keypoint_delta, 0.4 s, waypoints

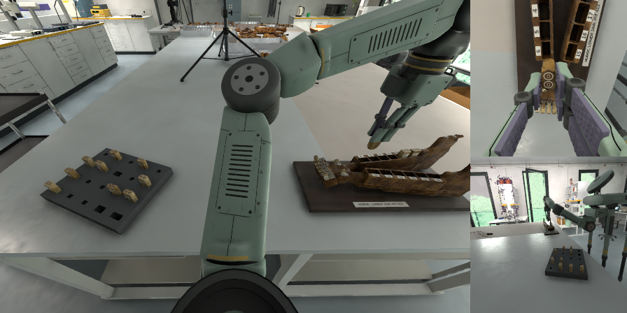R 363 255 362, -1 100 -1, 8 -1 -100, 15. Base. Head -1 43. Camera 451, 0 68 73, 100 0 0

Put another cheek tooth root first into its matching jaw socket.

R596516517500500495502501506
